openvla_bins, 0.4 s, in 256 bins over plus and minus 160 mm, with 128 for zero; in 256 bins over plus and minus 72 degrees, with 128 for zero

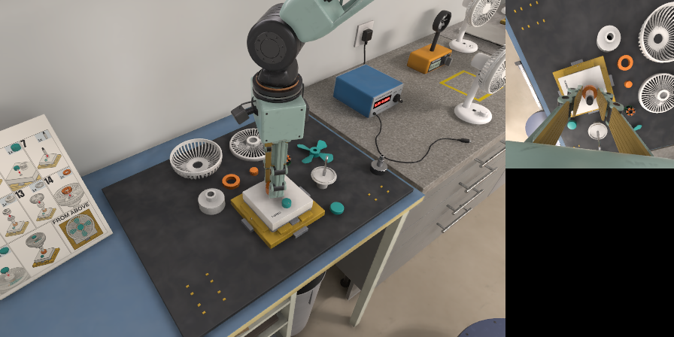R 49 29 819, 2 72 69, -17 -68 71, 38. Camera 689, -2 -72 -69

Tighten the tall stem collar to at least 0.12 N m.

128 128 128 128 143 143 48
